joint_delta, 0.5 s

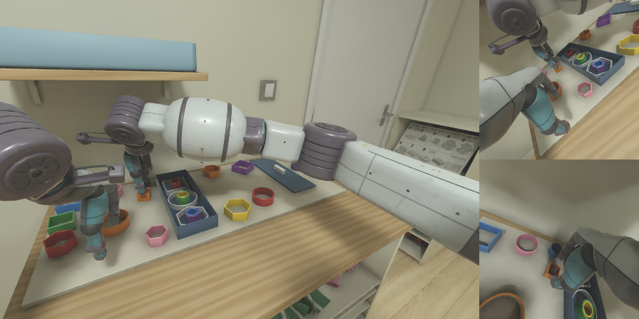R joints 127 2 -83 69 53 -90 78, 893 196 947, 0 -1 -100, 98 -21 0, 28, tips 21 24 153, 22 92 155, 9 54 92. L joints 120 71 -70 126 72 -76 44, 662 275 973, 0 0 -100, -98 21 0, 45, tips 22 -13 153, 22 -102 155, 9 -54 93. Torso joints 291. Base. Camera 253 195 1288, 81 -42 -40, -45 -89 4

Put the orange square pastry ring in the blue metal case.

R484503499506492507508501t500500500i500500500m500500500 L500500500500500500500501t500500500i500499500m500500500 B500500500
